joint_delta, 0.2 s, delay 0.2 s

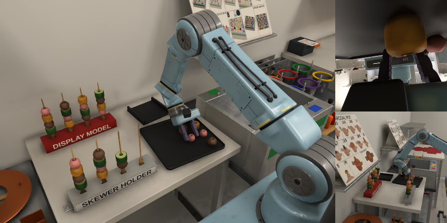R joints -4 57 -10 94 -17 83 -32, 487 -17 26, -65 1 -76, -1 -100 -1, 35. Torso joints 575. Base. Camera -94 481 669, 67 -47 -57, -57 -82 0

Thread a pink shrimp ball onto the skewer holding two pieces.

R501505501498502495501488
